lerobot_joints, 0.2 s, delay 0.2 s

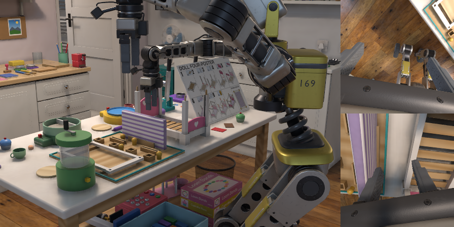R joints 86 53 -88 98 -93 90 58, 462 -263 147, 0 -1 -100, -24 -97 1, 50. L joints 140 48 -117 89 -59 103 -144, 427 283 400, 0 0 -100, 0 -100 0, 110. Torso joints 342. Base. Camera 199 1369 580, 11 -96 -27, -99 -11 0
{"right_j1.pos": 85.5, "right_j2.pos": 53.3, "right_j3.pos": -87.7, "right_j4.pos": 97.9, "right_j5.pos": -93.0, "right_j6.pos": 89.6, "right_j7.pos": 58.3, "right_grip.pos": 46, "left_j1.pos": 140.4, "left_j2.pos": 48.2, "left_j3.pos": -117.4, "left_j4.pos": 88.6, "left_j5.pos": -58.6, "left_j6.pos": 103.2, "left_j7.pos": -143.9, "left_grip.pos": 100, "t1.pos": 341.8, "forward.pos": 0.0, "left.pos": 0.0, "turn_left.pos": 0.0}

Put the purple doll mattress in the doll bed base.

{"right_j1.pos": 86.5, "right_j2.pos": 42.6, "right_j3.pos": -88.0, "right_j4.pos": 92.7, "right_j5.pos": -92.6, "right_j6.pos": 89.9, "right_j7.pos": 82.2, "right_grip.pos": 46, "left_j1.pos": 140.6, "left_j2.pos": 48.0, "left_j3.pos": -117.3, "left_j4.pos": 88.2, "left_j5.pos": -58.4, "left_j6.pos": 103.6, "left_j7.pos": -144.0, "left_grip.pos": 100, "t1.pos": 339.4, "forward.pos": -0.1, "left.pos": 0.0, "turn_left.pos": 0.0}
